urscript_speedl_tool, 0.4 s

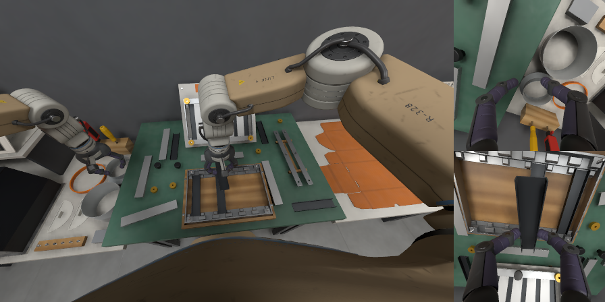R -21 486 263, 0 100 1, -98 0 -17, 27, tips 0 -23 146, 0 20 146. L -453 536 298, 0 100 0, -83 0 -56, 38, tips 0 28 146, 0 -27 146. Base. Camera 597, 0 81 59, 100 0 0

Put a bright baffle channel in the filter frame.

speedl(in_tool([0.000, -0.001, 0.000, 0.00, 0.00, 0.00]), a=5) # right
rq_move(232) # right
set_thumb([0.000, 0.000, 0.000]) # right
set_index([0.000, 0.000, 0.000]) # right
speedl(in_tool([0.001, 0.001, 0.000, 0.00, 0.00, 0.00]), a=5) # left
rq_move(178) # left
set_thumb([0.000, 0.000, 0.000]) # left
set_index([0.000, 0.000, 0.000]) # left
set_base([-0.003, 0.092, -0.569])
